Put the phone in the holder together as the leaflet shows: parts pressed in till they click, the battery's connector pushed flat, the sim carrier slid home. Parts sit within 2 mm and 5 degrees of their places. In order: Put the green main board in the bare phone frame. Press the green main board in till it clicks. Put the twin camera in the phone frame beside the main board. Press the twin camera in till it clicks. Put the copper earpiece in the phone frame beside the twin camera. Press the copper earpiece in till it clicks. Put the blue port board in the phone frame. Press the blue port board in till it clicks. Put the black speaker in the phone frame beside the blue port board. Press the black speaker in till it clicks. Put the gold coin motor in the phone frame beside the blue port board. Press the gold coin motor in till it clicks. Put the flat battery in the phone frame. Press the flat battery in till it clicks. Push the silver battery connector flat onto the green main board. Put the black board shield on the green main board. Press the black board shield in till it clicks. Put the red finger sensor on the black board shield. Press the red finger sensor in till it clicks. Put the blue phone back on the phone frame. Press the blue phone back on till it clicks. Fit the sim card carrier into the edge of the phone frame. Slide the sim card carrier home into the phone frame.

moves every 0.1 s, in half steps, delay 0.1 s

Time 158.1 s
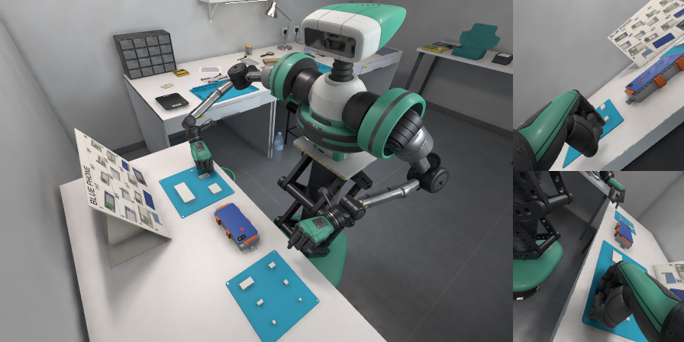C540 R447679462506600497548495413004t518533606i518561608m506544574r490540566l478539560e482603539 L529666357449582474574557536000t521456580i518452624m506456574r490460566l477461560e650639410

Rt500498500i500499500
Rt500501499i500497498m500500498r500500498l501500498
Rt500502498m500500497r500500497l501500497
Rt500504498i500496498m500500497r500500497
Ri501496498m500500497r500500497l500500497
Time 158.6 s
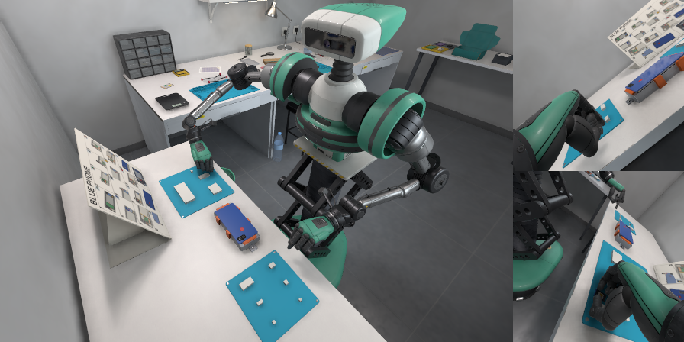C540 R447679462506600497548495413003t518533606i518559608m506544572r490540564l479539558e482603539 L529666357449582474574557536000t521456580i518452624m506456574r490460566l477461560e650639410

Rt500503499m500500497r500500497
Rm500500497r500500497l500500498
Rm500500497r500500497l501501498
Rt500502500i500497499r500501498l500501499
Rr500502499
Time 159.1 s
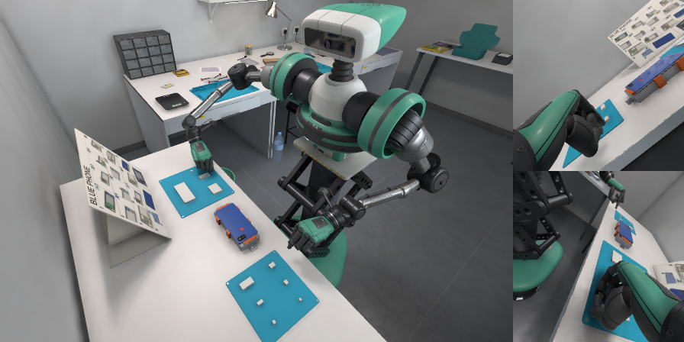C540 R447679462506600497548495413003t518533606i519559608m506544568r490540560l479540554e482603539 L529666357449582474574557536000t521456580i518452624m506456574r490460566l477461560e650639410

Rt500502499m500500501r500501501
R500494500
R500482500
R499458498
R505440493
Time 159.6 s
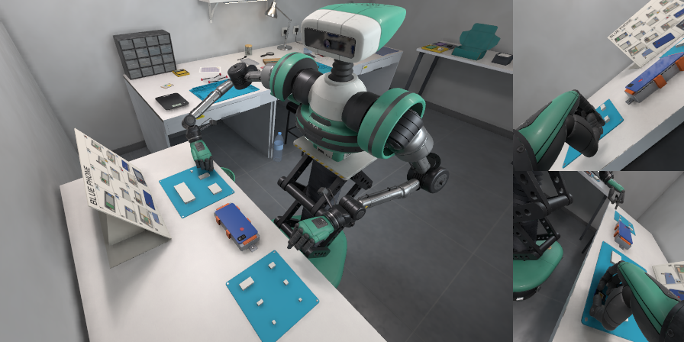C540 R447677462506600497548495413003t518533606i518559608m506544568r490541560l478540554e482602540 L529666357449582474574557536000t521456580i518452624m506456574r490460566l477461560e650639410

R524446468500498500500
R542466441
R553484424500496500500
R559494417499496503500
R562498415
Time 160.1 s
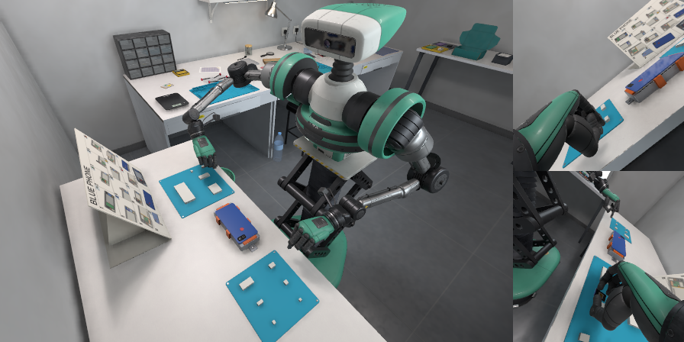C540 R455666451506600497550495413003t518533606i518559608m506544568r490541560l478540554e481601539 L529666357449582474574557536000t521456580i518452624m506456574r490460566l477461560e650639410

R560498416498498501500
R561498417498496501500
R560498416499496503500e481540449
R560498416499496503500
R560498416
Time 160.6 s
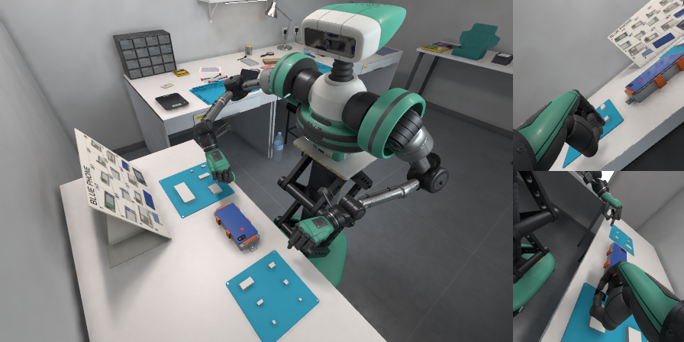C540 R473666425504600497553496415003t518533606i518559608m506544568r490541560l478540554e476615524 L529666357449582474574557536000t521456580i518452624m506456574r490460566l477461560e650639410

R562498415498498501500
R562498415498496501500
R560498416498496501500
R560498416499496503500i501497498
R561498417t500503499i501496498
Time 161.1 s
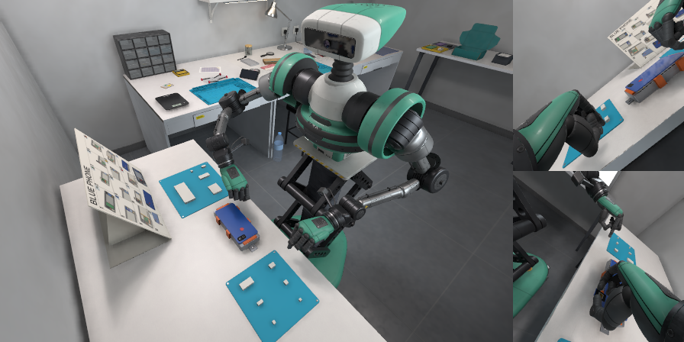C540 R488666405504600497556496417003t518533606i518559608m506544568r490541560l478540554e474624508 L529666357449582474574557536000t521456580i518452624m506456574r490460566l477461560e650639410

R561498417496498502500t500504499i501495498m500500499r499500499
R561502417496496502500m500501498r499501498l500501499
R557510422e512512418
R538530447t500505497m500500498
R517544476m500500499r500500499l501500499
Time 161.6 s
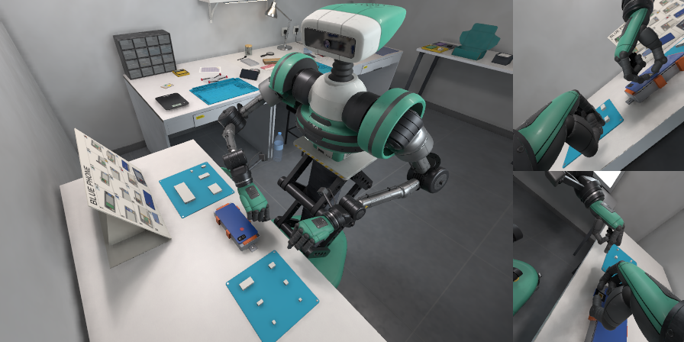C540 R504667382503600497558496419004t518533607i519558608m506545566r490542559l478541553e476630484 L529666357449582474574557536000t521456580i518452624m506456574r490460566l477461560e650639410

R504534496
R498512501498500501500t500504498
R499502503t500502499i500497498m500500501l500500501
Rm500500502r500500501
R500500500t500503499r500500502l500499502
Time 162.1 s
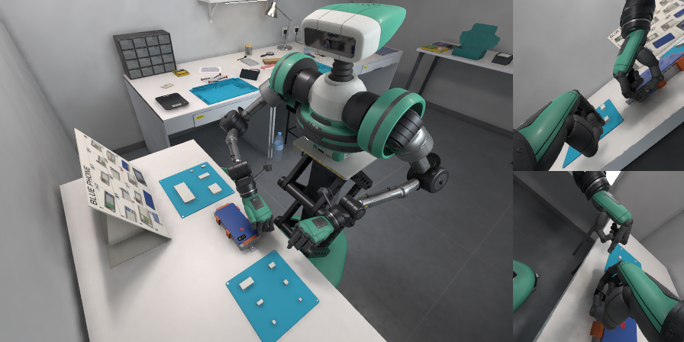C540 R506673379502600496558496419004t518533607i518558608m506544565r490542558l478541553e478633482 L529666357449582474574557536000t521456580i518452624m506456574r490460566l477461560e650639410

Rm500500502
hold
hold
R494498496504498498500
R489496492507496496500
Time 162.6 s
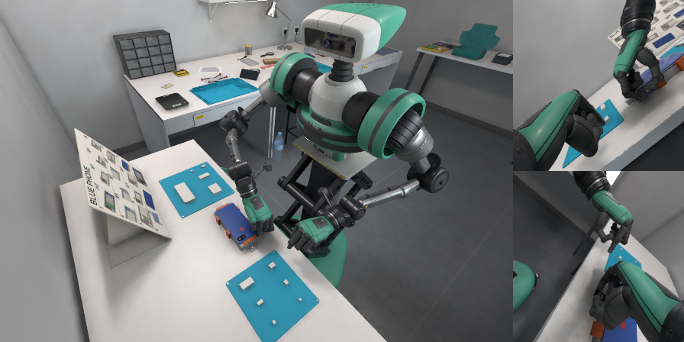C540 R506673379502600496558496419004t518533607i518558608m506544568r490542560l478540554e478633482 L529666357449582474574557536000t521456580i518452624m506456574r490460566l477461560e650639410

R492498493505496497500
hold
hold
hold
R500498500
hold
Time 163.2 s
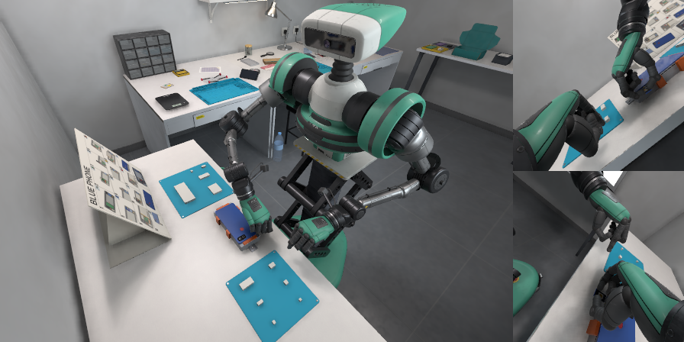C540 R505673378504600500560497420004t518533607i518558608m506544568r490542560l478540554e477632479 L529666357449582474574557536000t521456580i518452624m506456574r490460566l477461560e650639410

hold
R499498498503502501500
R498498496506504504500
R496500496
R496500496
hold
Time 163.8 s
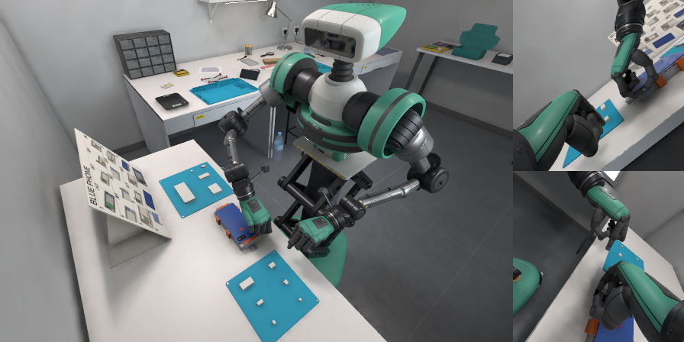C540 R504673377502600502559501419004t518533607i518558608m506544568r490542560l478540554e477631477 L529666357449582474574557536000t521456580i518452624m506456574r490460566l477461560e650639410

hold
hold
hold
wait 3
R501500502
R504500503503500501500
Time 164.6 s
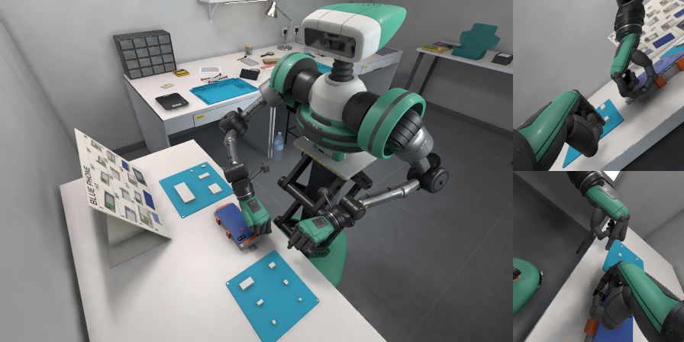C540 R504673377502600502559501419004t518533607i518558608m506544568r490542560l478540554e477631477 L529666357449582474574557536000t521456580i518452624m506456574r490460566l477461560e650639410

R505500502509502504500
R505498502515504508500
R503498501
R500498500504502503500
hold
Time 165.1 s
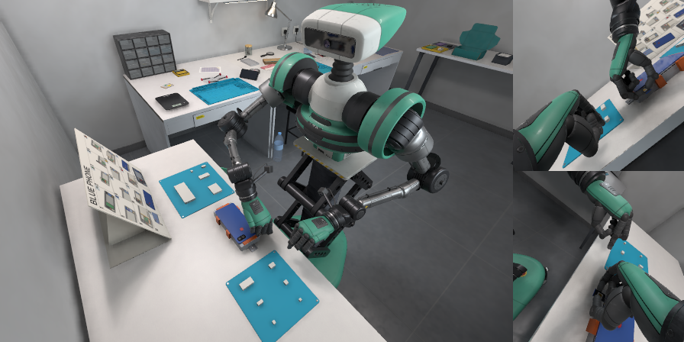C540 R505673378499600510557509418004t518533607i518558608m506544568r490542560l478540554e477630474 L529666357449582474574557536000t521456580i518452624m506456574r490460566l477461560e650639410

hold
hold
hold
hold
R499500498500500496500
R496500496498502492500
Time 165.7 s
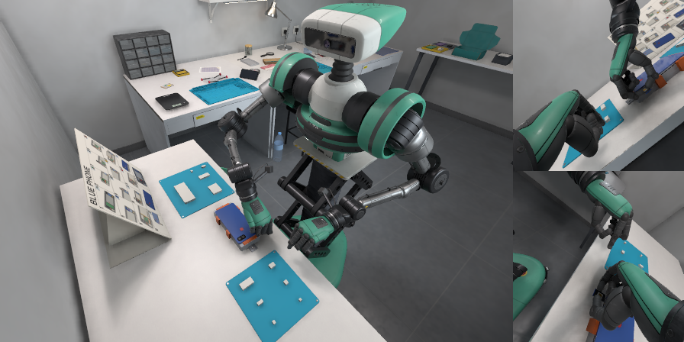C540 R505673378499599510557509418004t518533607i518558608m506544568r490542560l478540554e477630474 L529666357449582474574557536000t521456580i518452624m506456574r490460566l477461560e650639410

R495500494
R494500496499500498500
hold
Rt500504497i500498499r500500501
hold
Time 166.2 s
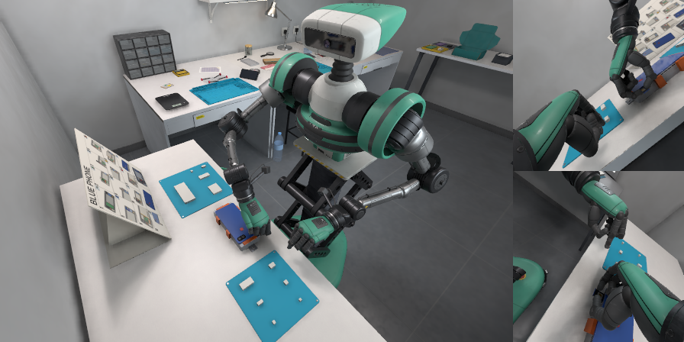C540 R504673377502600509557506418004t518533607i518558608m506544568r490542560l478540554e477630474 L529666357449582474574557536000t521456580i518452624m506456574r490460566l477461560e650639410

hold
hold
hold
hold
R496500497
